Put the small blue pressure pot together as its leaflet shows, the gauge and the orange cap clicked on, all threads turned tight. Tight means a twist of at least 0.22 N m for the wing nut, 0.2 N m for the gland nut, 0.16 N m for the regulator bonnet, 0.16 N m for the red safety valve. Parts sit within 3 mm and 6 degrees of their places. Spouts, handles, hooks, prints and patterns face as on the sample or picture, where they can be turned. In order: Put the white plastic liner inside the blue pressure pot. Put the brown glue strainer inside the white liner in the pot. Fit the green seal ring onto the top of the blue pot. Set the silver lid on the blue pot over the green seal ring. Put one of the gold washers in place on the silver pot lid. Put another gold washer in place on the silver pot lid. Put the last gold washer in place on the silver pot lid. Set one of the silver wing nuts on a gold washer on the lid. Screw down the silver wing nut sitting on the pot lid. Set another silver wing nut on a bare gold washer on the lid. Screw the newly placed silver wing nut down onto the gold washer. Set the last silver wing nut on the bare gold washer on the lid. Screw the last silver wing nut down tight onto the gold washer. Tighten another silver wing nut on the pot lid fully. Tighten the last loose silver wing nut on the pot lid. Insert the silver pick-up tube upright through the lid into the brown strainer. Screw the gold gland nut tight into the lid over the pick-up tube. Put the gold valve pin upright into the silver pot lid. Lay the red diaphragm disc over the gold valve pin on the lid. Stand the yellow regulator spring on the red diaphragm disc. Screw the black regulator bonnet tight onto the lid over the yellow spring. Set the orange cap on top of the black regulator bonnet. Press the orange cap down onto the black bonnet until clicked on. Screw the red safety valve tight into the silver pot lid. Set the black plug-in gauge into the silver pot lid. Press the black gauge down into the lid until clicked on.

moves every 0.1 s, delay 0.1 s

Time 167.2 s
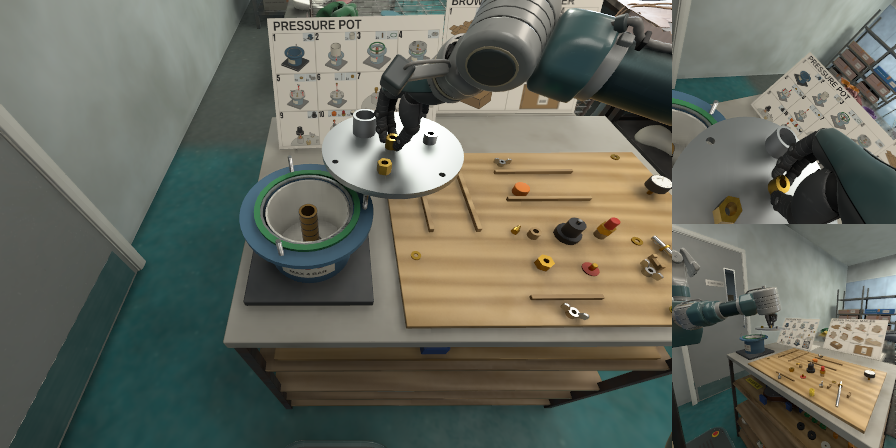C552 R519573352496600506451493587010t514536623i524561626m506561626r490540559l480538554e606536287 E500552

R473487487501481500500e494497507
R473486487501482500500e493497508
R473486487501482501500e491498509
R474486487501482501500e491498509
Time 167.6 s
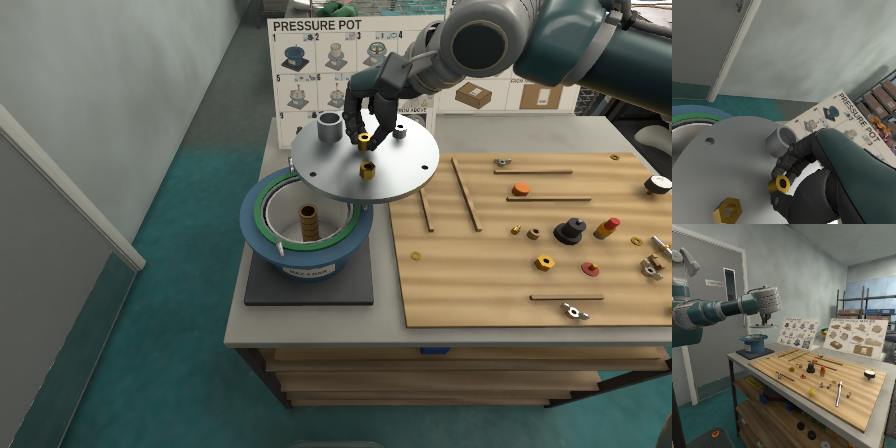C552 R508569347494600505429492570010t514536623i524561626m506561626r490540559l480538554e602535290 E500552

R474487487502482500500e490498510
R473488487502482500500e488500512
R474492487501482501500e488503512
R476495488501483501500e488505512
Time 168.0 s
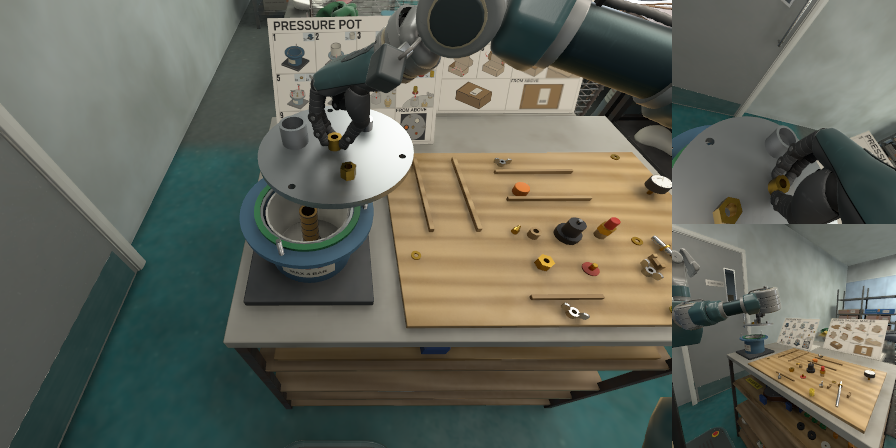C552 R497565342492600505413491548010t514536623i524561626m506561626r490540559l480538554e597535296 E500552

R479502489501485500500e489506511
R481509490501487500500e490508510
R485517492501491500500e493512508
R490520495500494500500e497513505
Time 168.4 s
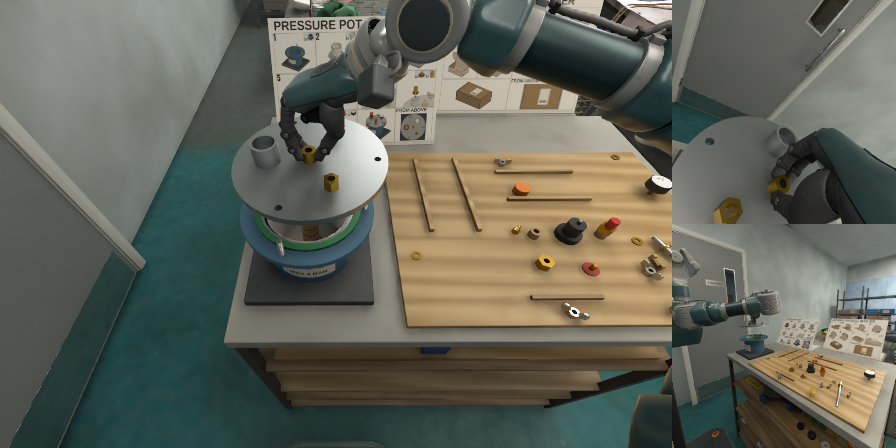C552 R489571338491600505405490530010t514536623i524561626m506561626r490540559l480538554e593538300 E500552

R495519496500497500500e500511502
R498514497e502509500
R499508498e503506499
R499504498e502502499
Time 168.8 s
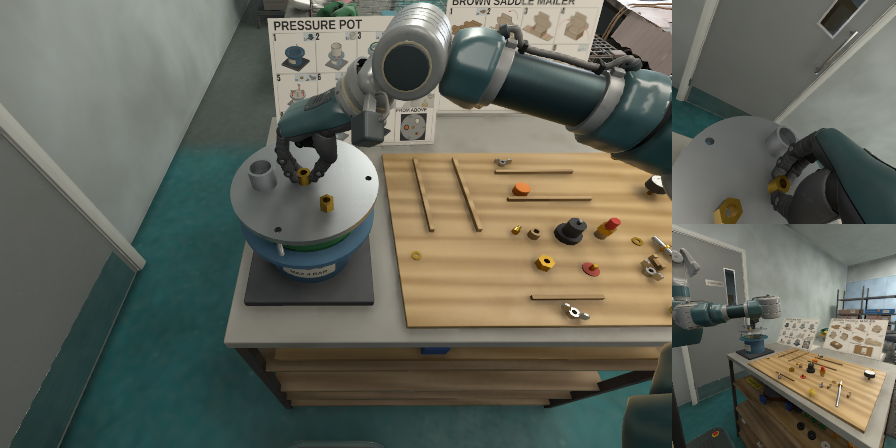C552 R488578337491600504404490527010t514536623i524561626m506561626r490540559l480538554e592542301 E500552

R499500499e502501499
Re500500500
hold
R499495498500499501500
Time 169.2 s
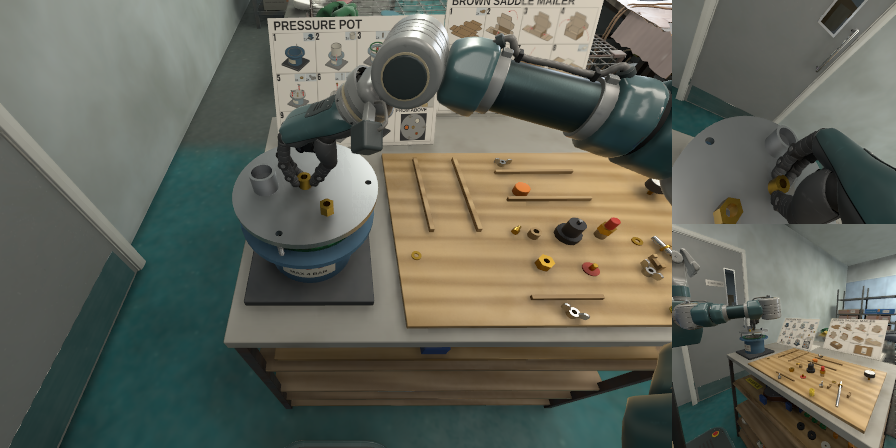C552 R488580337491600504404490527010t514536623i524561626m506561626r490540559l480538554e593543301 E500552

hold
hold
hold
hold
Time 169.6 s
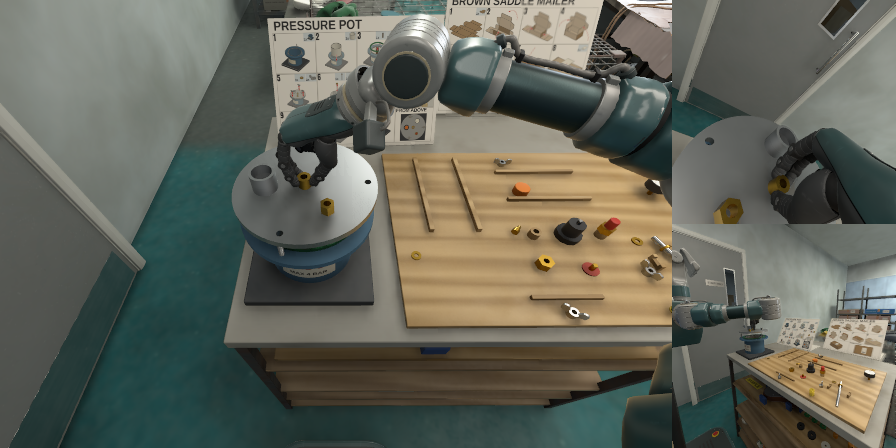C552 R488580337490599504404490526010t514536623i524561626m506561626r490540559l480538554e593543301 E500552

hold
R499497498
hold
hold
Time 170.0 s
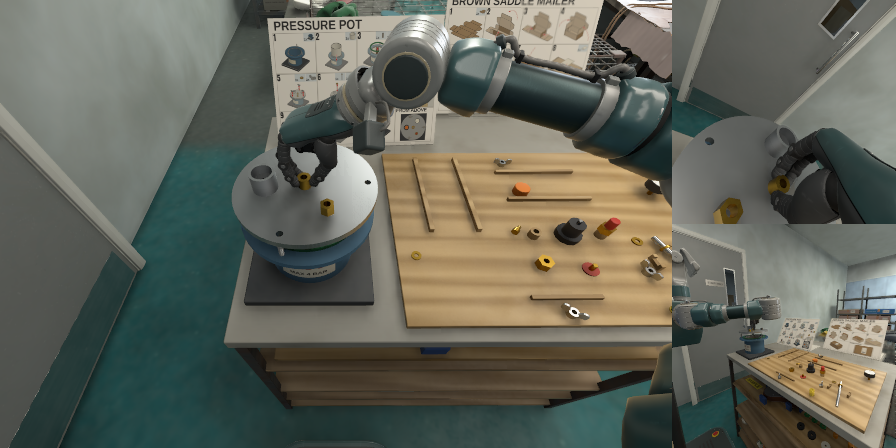C552 R488580337490599504404490526010t514536623i524561626m506561626r490540559l480538554e593543301 E500552

hold
R499497499501502501500
R499498499501503501500
R499500498500503501500
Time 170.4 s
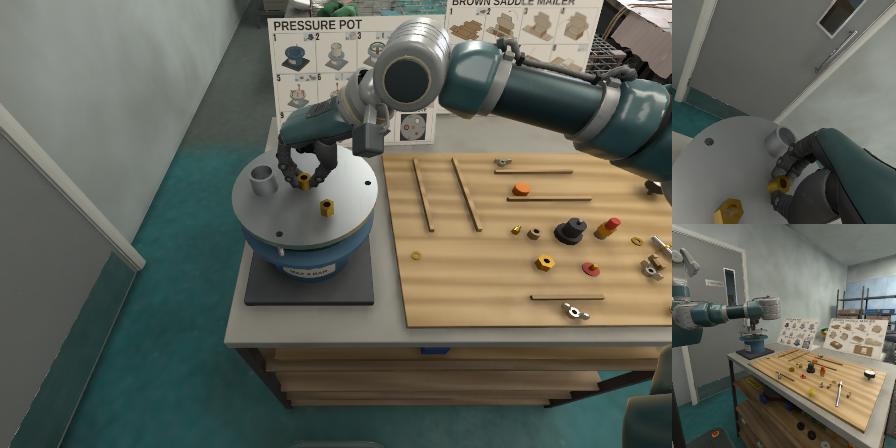C552 R488580337490599505405489528010t514536623i524561626m506561626r490540559l480538554e593543300 E500552

R499501498500502501500
R499501499501501501500
R499501499
R499501498
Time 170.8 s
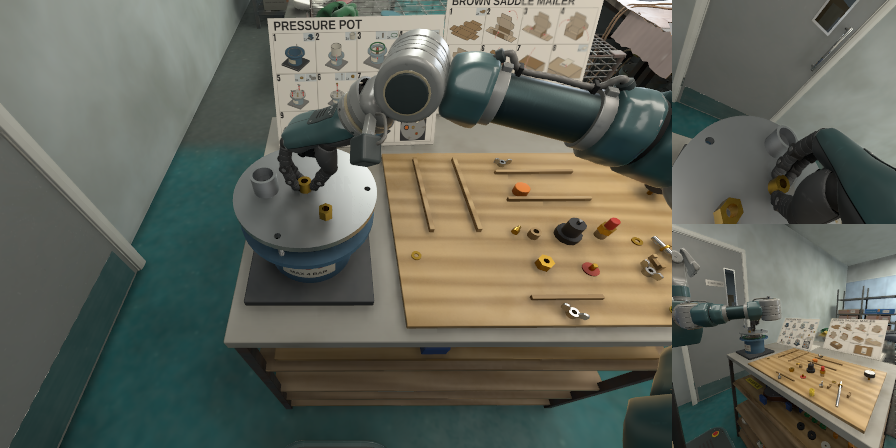C552 R488583337489599505406487531010t514536623i524561626m506561626r490540559l480538554e594544300 E500552

R499501498
hold
hold
hold
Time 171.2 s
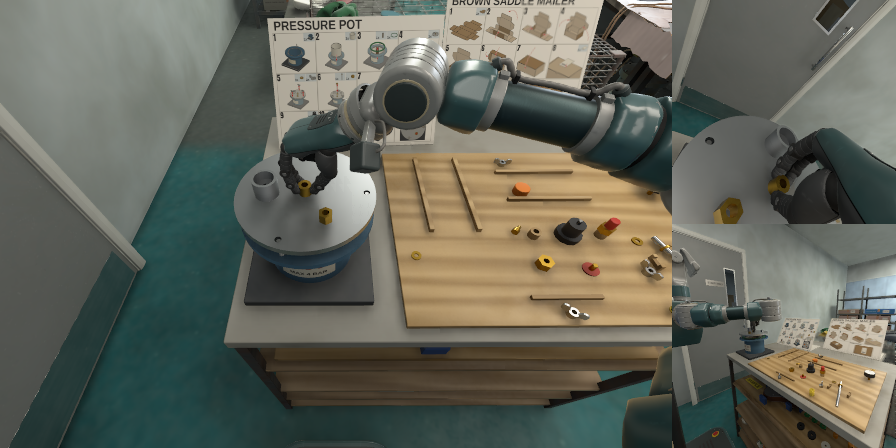C552 R488584337489599505406487531010t514536623i524561626m506561626r490540559l480538554e594545300 E500552

R499500499
R499504499
R500507498
R500506498
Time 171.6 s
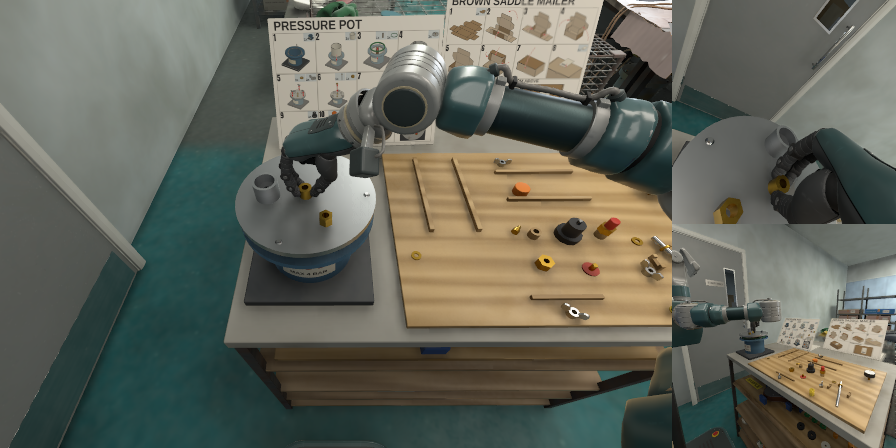C552 R488587337489599505406488531010t514536623i524561626m506561626r490540559l480538554e594546300 E500552

R499504498
R499502499
R499500498
hold
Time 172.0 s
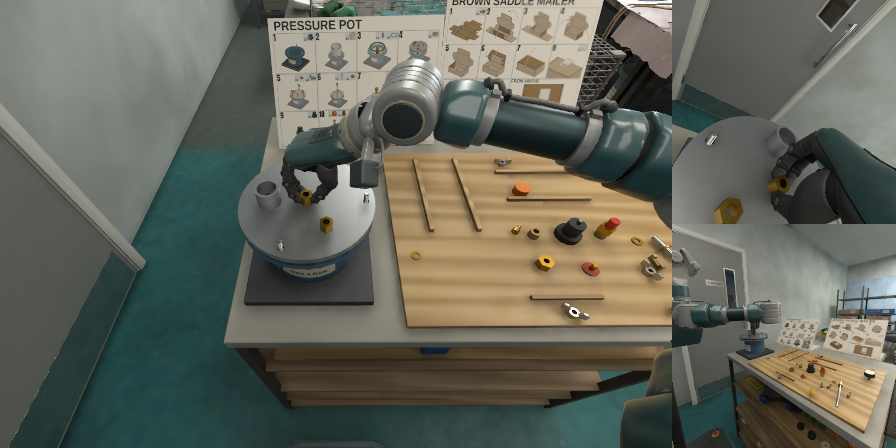C552 R488590337488599505406487530010t514536623i524561626m506561626r490540559l480538554e594548300 E500552

hold
R499500499t502516494i498491497m500492497l500500501
Rt500499500i500499500m500499500l500500501
Ri500501500m500501500l501500500
Rt500499500i500502500m500501500l500500499
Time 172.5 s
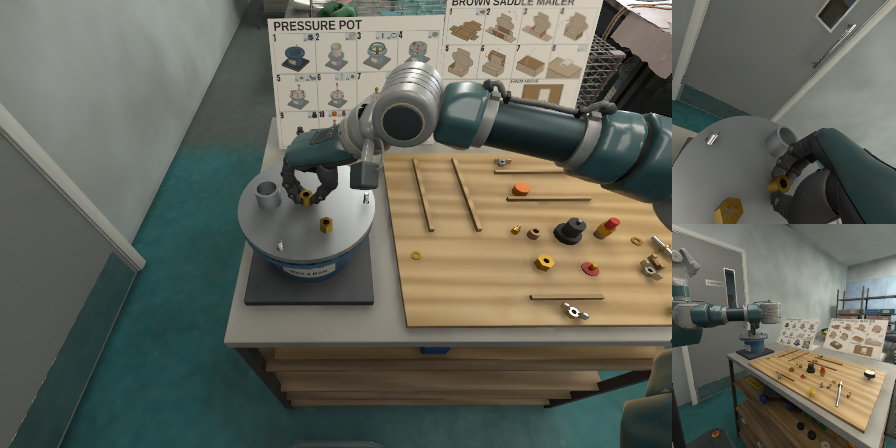C552 R488590338488599506406487531011t514535623i524561626m506562627r490540559l479538554e594548300 E500552

Rt500499499i500502499m500502499
Rt500498500i500503500m500503500
Rt501492501i499508500m500509499r500500502l501500502
Rt501492501i499506500m500507499l501500502
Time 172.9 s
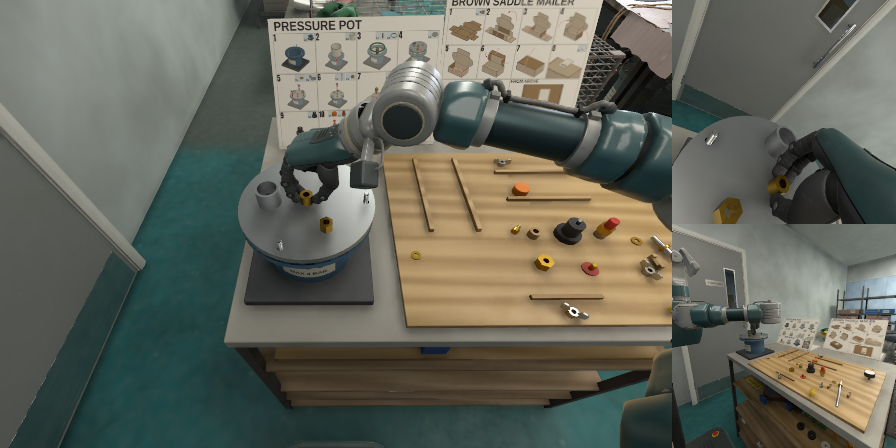C552 R488590338488599506406487530017t514532623i524564625m506564626r490540558l479538553e594548300 E500552

Rm501504499r500501504l500501504
Rt501495501m501500500r500500504l500500503
Ri500499500r500500504l500500503
Rt501496501m500499500
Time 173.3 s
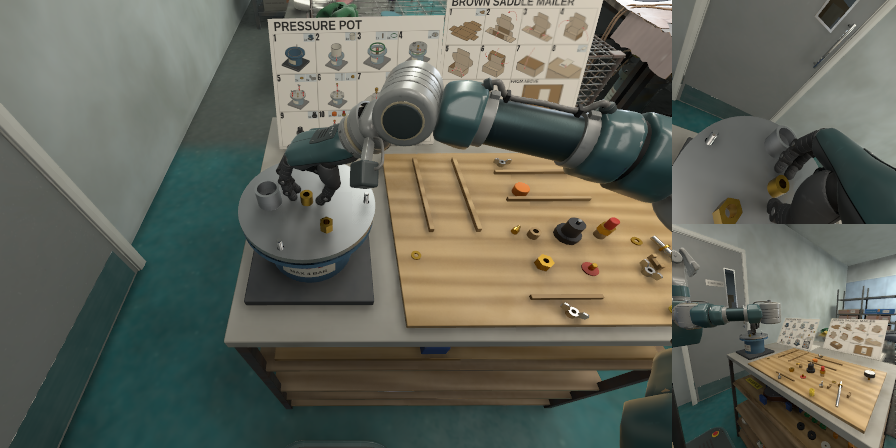C552 R488589338488599505406487530029t515526624i523570625m507570626r490540564l479538558e594548300 E500552

Rt501496501r500500502
Rt501496501l500501501
Rt501495501
R499499498e501496499
R499494498
R499487499t500497500
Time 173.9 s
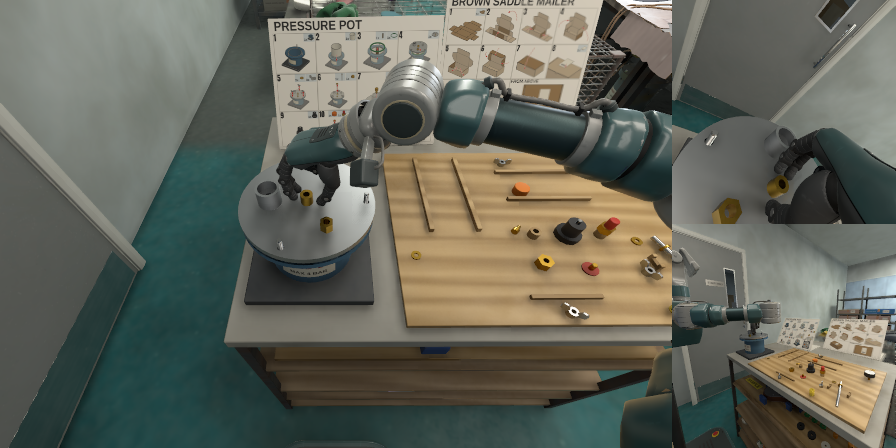C552 R488589338488599505406487530032t516523625i523569626m506570626r490540566l479539559e594546300 E500552

R498482500t500501500
R498483499t499503500
R498486499
R499492499
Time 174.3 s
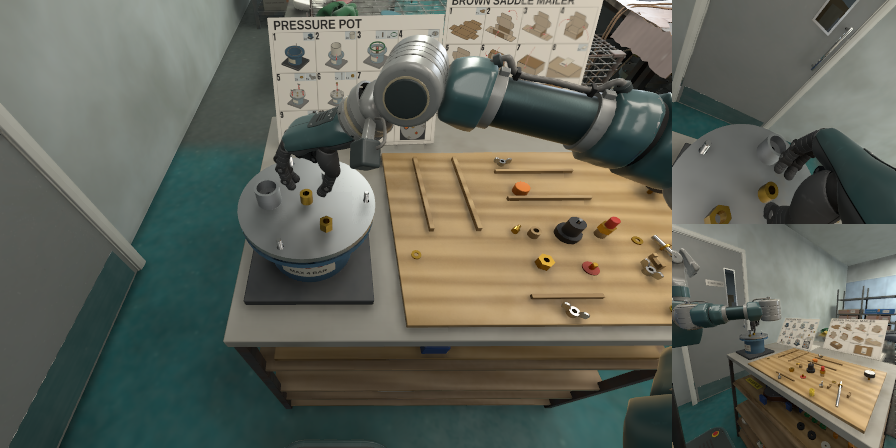C552 R488583338488599505406487530032t515522625i523569626m506570626r490540566l479539560e594544300 E500552

Rt500501499
R499499499
hold
hold
Rt500499500i500502500m500499499
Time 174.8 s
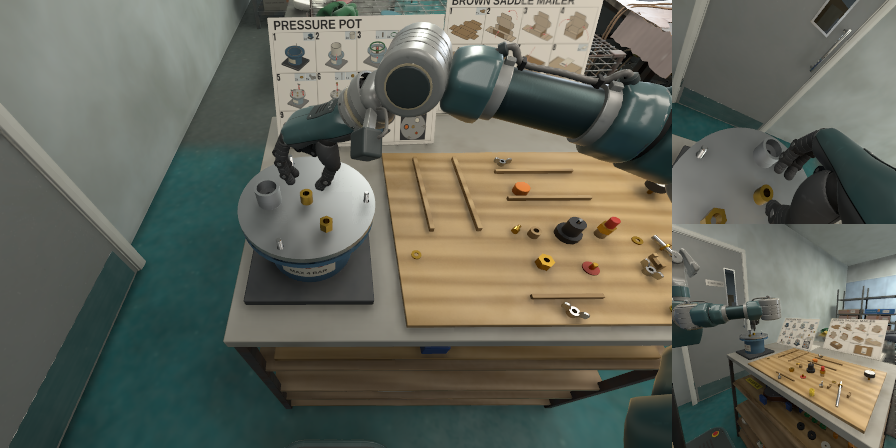C552 R488580338488599505406487531030t515525624i523569626m506570626r490540566l479539560e594543300 E500552

Rt500491502i499511502m499491494
Rt500478502i496524502m499478478
Rt500469500i495531499m499478463
Rt500473497i496524496m499485459
Ri497515496m500495474
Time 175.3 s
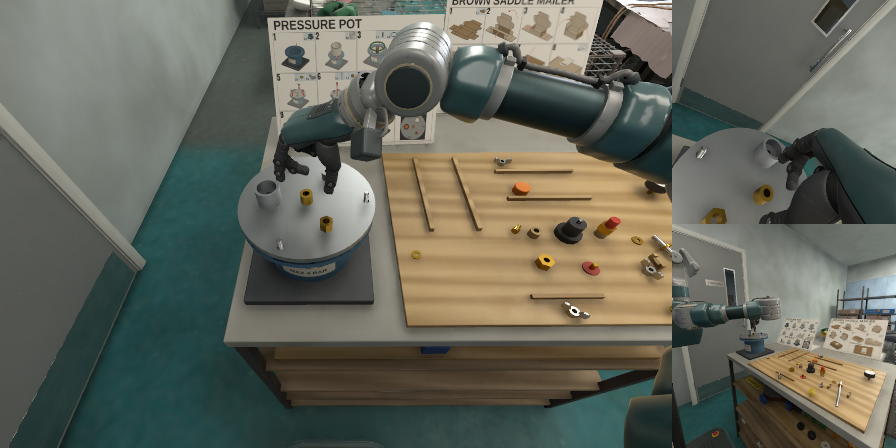C552 R488580338488599505406487531051t515504626i522591628m505549603r490540566l479539560e594543300 E500552

Rt500493498i495505498m501499488
Rm501500495
Ri497500500
R499495499t500510501i499495501
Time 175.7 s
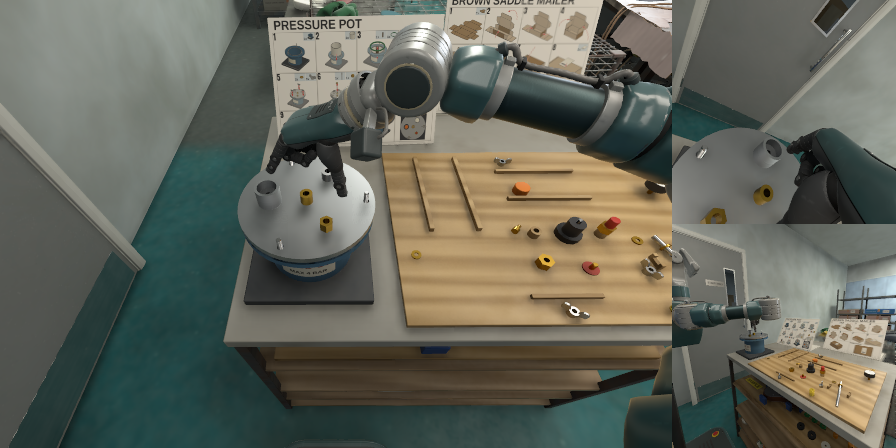C552 R488580338488599505406487531072t515488623i515606624m506544576r490540566l479539560e594543300 E500552

R499487499t500512502i500490502
R502477498500502500500t500511501i500488501
R508468498500505500500t500509498i500493499
R517474497499510499500t500510492e513484487
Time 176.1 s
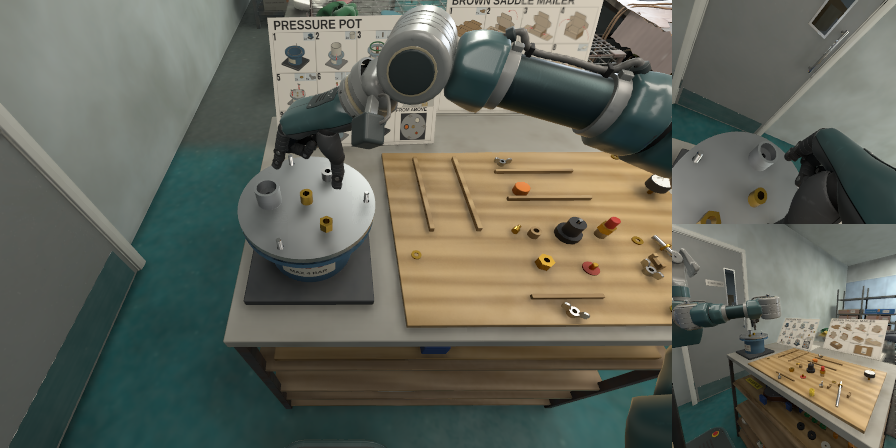C552 R489573338488599505406487533053t515500625i515592627m506544574r490540566l479539560e595539299 E500552

R525492497498515499500t500511486i500494491e518489482
R529510497498518499500t501510484i501489483
R531521497498518498500t501510489i501489484
R531525497498518498500t501512494i501491490
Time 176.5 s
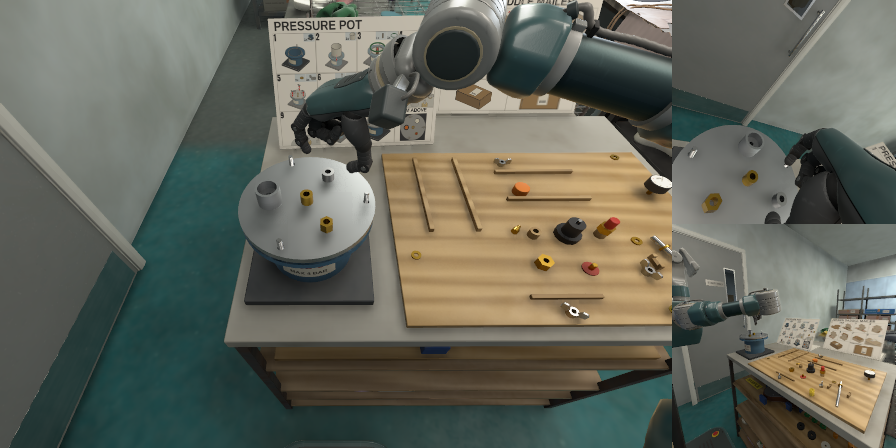C552 R500572337491599506416489553033t516514610i515580613m506544574r490540566l479539560e603538291 E500552

R530527497497519498500t501508498i502490497
R530527497498519498500i501493499
R530527497498518498500t500501500i500495500
R531527496498518498500i500496500
